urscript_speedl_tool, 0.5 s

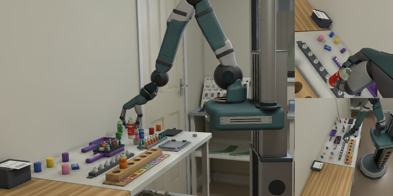R -79 321 1661, -6 100 2, -98 -6 21, 22, tips 15 30 124, 21 67 125, 4 65 124. Base. Camera 487, 0 12 99, 100 4 0

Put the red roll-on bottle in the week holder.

speedl(in_tool([0.234, 0.012, -0.007, 0.00, 0.04, -0.56]), a=5)
rq_move(237)
set_thumb([0.002, -0.001, 0.002])
set_index([-0.001, -0.002, -0.001])
set_middle([0.000, 0.000, 0.000])
set_base([0.000, 0.000, 0.000])
